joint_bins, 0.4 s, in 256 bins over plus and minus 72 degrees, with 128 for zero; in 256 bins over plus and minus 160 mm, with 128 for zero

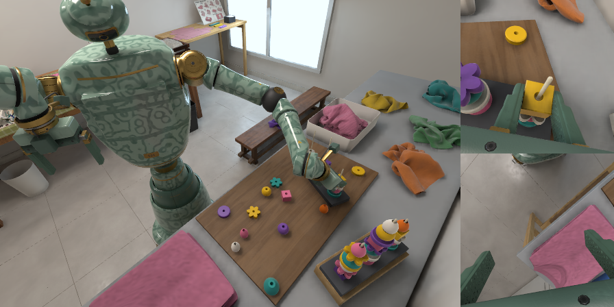R joints 127 32 -97 110 -98 110 -139, 398 -106 370, 0 0 -100, 0 100 0, 110. L joints 47 62 -50 75 62 -113 -37, 453 652 111, -8 74 -67, 99 11 1, 31. Torso joints 345. Base. Camera 867 227 733, -72 10 -68, 22 97 -9

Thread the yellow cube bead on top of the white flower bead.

128 128 128 128 128 128 128 255 128 128 128 128 128 128 128 117 128 128 128 128
